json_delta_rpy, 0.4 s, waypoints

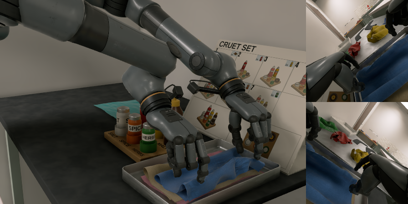R 622 0 57, 15 -13 -98, 76 -61 20, 28, tips 17 16 124, 26 77 125, 6 44 75, -13 40 67. L 735 162 56, 16 -11 -98, -74 64 -19, 28, tips 17 -16 124, 26 -77 125, 6 -44 75, -13 -40 66. Base. Camera 749 -626 390, -29 91 -28, 95 31 1

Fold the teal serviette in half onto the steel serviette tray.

{"right": {"position": {"x": -12.1, "y": 8.5, "z": 9.5}, "rotation": {"roll": 4.6, "pitch": 5.3, "yaw": 0.2}, "grip": 0.19, "thumb": {"thumb_x": 0.0, "thumb_y": 8.7, "thumb_z": 0.2}, "index": {"index_x": -0.6, "index_y": -5.8, "index_z": -0.5}, "middle": {"middle_x": 0.0, "middle_y": 0.0, "middle_z": 0.8}, "ring": {"ring_x": 0.0, "ring_y": 0.0, "ring_z": -0.2}}, "left": {"position": {"x": -9.1, "y": 5.7, "z": 9.7}, "rotation": {"roll": 4.3, "pitch": 4.9, "yaw": 0.2}, "grip": 0.20, "thumb": {"thumb_x": 0.0, "thumb_y": -7.1, "thumb_z": -0.5}, "index": {"index_x": -0.1, "index_y": 5.7, "index_z": -0.5}, "middle": {"middle_x": 0.0, "middle_y": 0.0, "middle_z": 0.8}, "ring": {"ring_x": 0.0, "ring_y": 0.0, "ring_z": 1.0}}}
